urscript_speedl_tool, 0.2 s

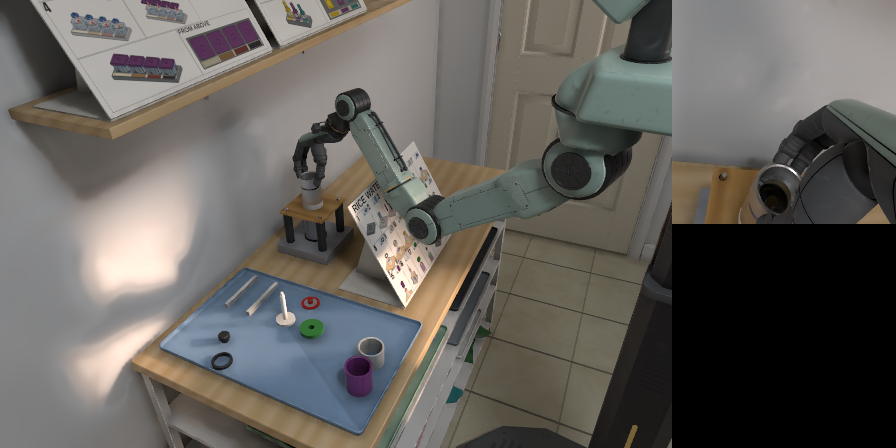R -112 644 1282, -18 98 -12, -59 -1 81, 51, tips 20 20 149, 31 90 150, 8 90 150, -14 52 68. Base. Camera 877, -3 53 85, 100 6 0

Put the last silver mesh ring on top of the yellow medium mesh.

speedl(in_tool([-0.011, 0.004, 0.030, 0.00, 0.00, 0.00]), a=5)
rq_move(175)
set_thumb([0.000, 0.000, 0.000])
set_index([0.000, 0.000, 0.000])
set_middle([0.000, 0.000, 0.000])
set_ring([0.000, 0.000, 0.000])
set_base([0.000, 0.000, 0.00])
